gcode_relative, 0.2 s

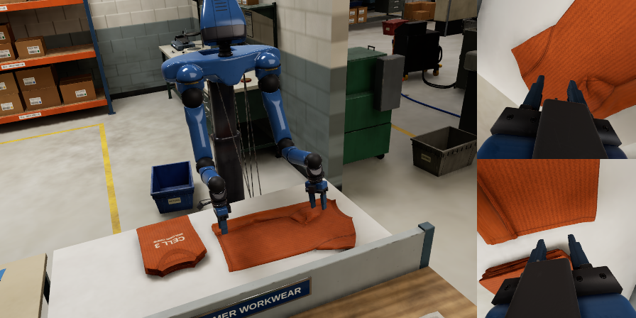R 585 -261 933, 10 0 -99, 99 -6 10, 46. L 647 199 954, 24 0 -97, -84 -50 -21, 48. Base. Camera 2030 -620 2022, -85 27 -45, 34 94 -8

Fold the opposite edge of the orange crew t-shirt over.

M100 (base) 26.4 -0.7 -0.1
